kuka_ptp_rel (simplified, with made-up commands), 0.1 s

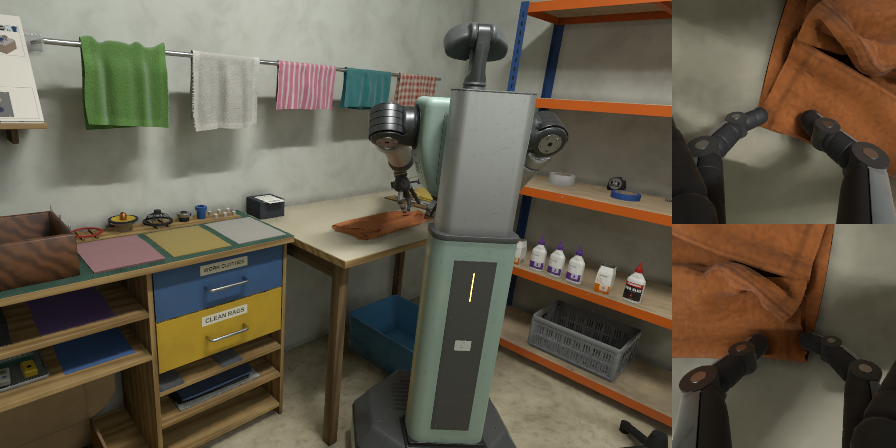R joints 26 -9 -20 86 62 -105 -5, 601 -50 780, 19 30 -93, 84 -54 -1, 27, tips 0 -23 145, 23 102 129, 0 21 146, -23 103 129. L joints 60 -17 5 28 32 -95 -51, 686 36 781, -16 -24 -96, -85 53 0, 28, tips 0 24 145, 23 -101 131, 0 -22 146, -23 -103 129. Torso joints 675. Base. Camera -1280 411 1286, 96 -3 -29, -1 -100 6

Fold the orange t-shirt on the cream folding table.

R: PTP_REL {A1 0.00, A2 0.12, A3 -0.10, A4 0.12, A5 0.01, A6 -0.15, A7 0.09}
R: GRIP(28.8)
R: SET_middle({middle_x 0.0, middle_y 1.0, middle_z 0.8})
L: PTP_REL {A1 -0.07, A2 -0.02, A3 -0.09, A4 0.14, A5 0.09, A6 -0.11, A7 -0.04}
L: GRIP(27.6)
L: SET_thumb({thumb_x 0.0, thumb_y -1.4, thumb_z -0.1})
